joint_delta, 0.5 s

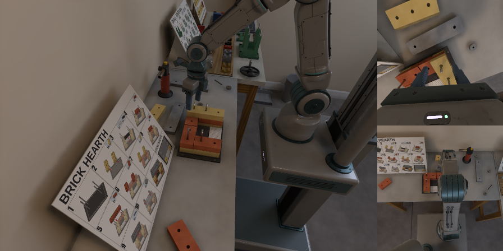R joints -6 16 -6 120 2 43 21, 471 6 116, 0 0 -100, -37 -93 0, 62. Torso joints 513. Base. Camera 397 753 683, 8 -73 -68, -98 -17 6

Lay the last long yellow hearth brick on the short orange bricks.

R441616420337563555870503
